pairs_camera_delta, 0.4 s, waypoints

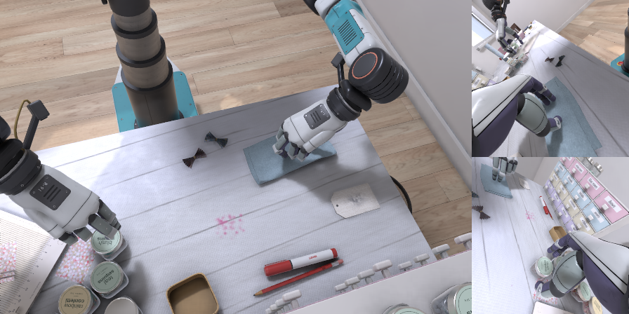R -235 100 585, -5 48 88, 88 43 -19, 63, tips 15 8 122, 24 87 123, 6 87 123, -9 31 79, -18 32 70. L 120 -22 739, -5 48 88, 93 -29 22, 32, tips 15 -24 122, 23 -71 123, 6 -71 123, -9 -31 78, -18 -32 71. Camera 1405, 5 -48 -88

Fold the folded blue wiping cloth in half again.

R: position x=-6 y=+3 z=-3 rotation rx=+0.0 ry=-0.4 rz=-0.6 grip=+1 thumb thumb_x=+0 thumb_y=+0 thumb_z=+0 index index_x=+0 index_y=+0 index_z=+0 middle middle_x=+0 middle_y=+0 middle_z=+0 ring ring_x=+0 ring_y=-1 ring_z=-1 little little_x=+1 little_y=+0 little_z=+0 | L: position x=+0 y=+3 z=+5 rotation rx=+0.1 ry=-0.1 rz=-0.3 grip=+1 thumb thumb_x=+0 thumb_y=+0 thumb_z=+0 index index_x=+0 index_y=+0 index_z=+0 middle middle_x=+0 middle_y=+0 middle_z=+0 ring ring_x=+0 ring_y=+0 ring_z=+0 little little_x=+1 little_y=+0 little_z=+0
